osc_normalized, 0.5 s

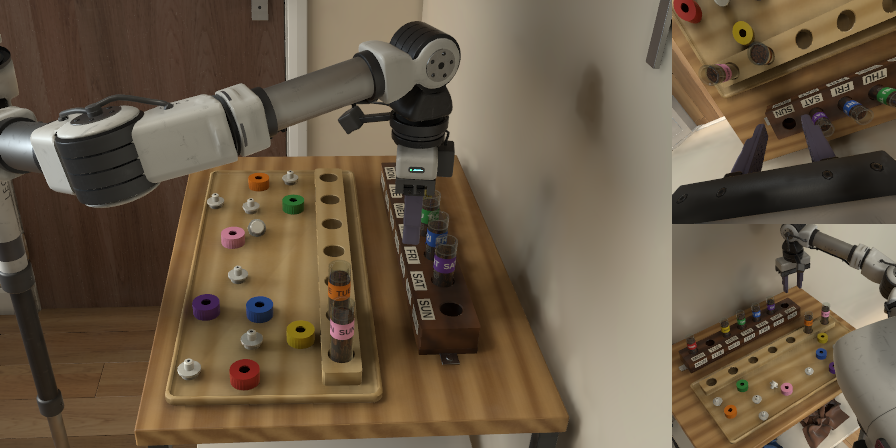R 835 43 176, 1 0 -100, -15 99 0, 44. Base. Camera 939 -804 696, -20 83 -53, 97 25 2

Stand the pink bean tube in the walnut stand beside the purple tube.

[-0.330, -0.544, -0.142, -0.003, 0.001, -0.022, 0.20, 0.000, 0.000, 0.000]
